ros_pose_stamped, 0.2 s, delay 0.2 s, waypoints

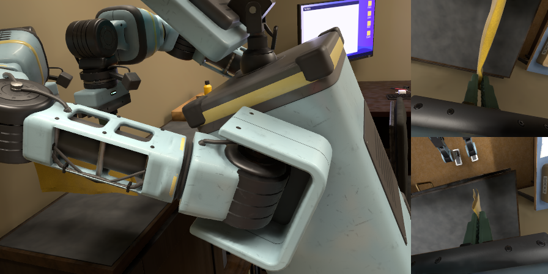R 363 124 182, 0 -1 -100, 0 100 -1, 2. L 548 123 180, 0 0 -100, 0 100 0, 8. Base. Camera -98 714 429, 38 -87 -33, -93 -37 -10
right_pose: {position: {x: 0.3628, y: 0.1238, z: 0.1815}, orientation: {x: 0.000, y: -1.000, z: 0.003, w: 0.001}}
right_gripper: {position: 0.0022}
left_pose: {position: {x: 0.5483, y: 0.1231, z: 0.1803}, orientation: {x: 0.000, y: 1.000, z: -0.002, w: 0.001}}
left_gripper: {position: 0.0078}
base: {forward: 0.0000, left: 0.0000, turn_left: 0.000}

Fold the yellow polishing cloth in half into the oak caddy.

right_pose: {position: {x: 0.3627, y: 0.1238, z: 0.1833}, orientation: {x: 0.001, y: -1.000, z: 0.004, w: -0.003}}
right_gripper: {position: 0.0010}
left_pose: {position: {x: 0.5487, y: 0.1233, z: 0.1819}, orientation: {x: -0.007, y: 1.000, z: -0.005, w: 0.001}}
left_gripper: {position: 0.0050}
base: {forward: 0.0000, left: -0.0007, turn_left: 0.001}
